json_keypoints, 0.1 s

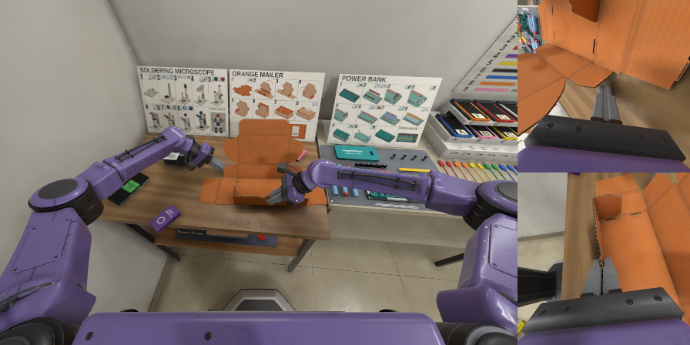R 453 -44 870, 2 67 -74, 100 -2 0, 7. L 619 154 849, 0 -70 -72, 1 72 -70, 0. Base. Head 0 52. Camera 126 0 1435, 62 0 -78, 0 -100 0
{"right": {"points": [450.8, -123.8, 959.2, 439.7, -43.5, 869.8, 466.5, -44.1, 869.9]}, "left": {"points": [619.1, 237.3, 935.0, 619.2, 161.1, 841.8, 619.1, 146.7, 855.7]}, "base": [0.0, 0.0, 0.000], "head": [0.000, 0.901]}

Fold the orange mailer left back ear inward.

{"right": {"points": [450.9, -123.6, 959.0, 442.8, -43.4, 869.5, 463.2, -43.9, 869.5]}, "left": {"points": [586.3, 228.6, 929.2, 594.6, 150.1, 838.2, 594.4, 136.1, 852.5]}, "base": [0.1, 0.0, 0.000], "head": [0.001, 0.900]}
